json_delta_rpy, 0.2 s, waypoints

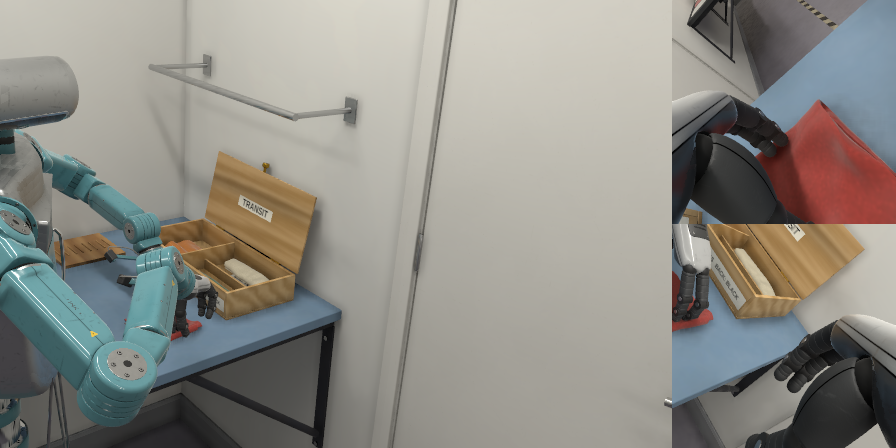R 403 -86 952, 11 13 -99, 66 73 17, 52, tips 15 13 124, 21 80 125, 4 80 125. L 368 160 822, 0 -1 -100, -47 88 -1, 83, tips 15 3 124, 21 -95 126, 4 -96 126. Base. Camera 191 -1362 1675, 34 87 -36, 94 -33 9

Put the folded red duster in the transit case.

{"right": {"thumb": {"thumb_x": 0.1, "thumb_y": -0.1, "thumb_z": 0.0}, "index": {"index_x": -0.1, "index_y": -0.2, "index_z": -0.1}, "middle": {"middle_x": 0.0, "middle_y": 0.1, "middle_z": 0.0}}, "left": {"position": {"x": 0.1, "y": 0.1, "z": -2.0}, "thumb": {"thumb_x": 0.1, "thumb_y": 0.0, "thumb_z": 0.0}, "index": {"index_x": -0.1, "index_y": -0.2, "index_z": 0.0}, "middle": {"middle_x": 0.1, "middle_y": 0.7, "middle_z": 0.0}}}
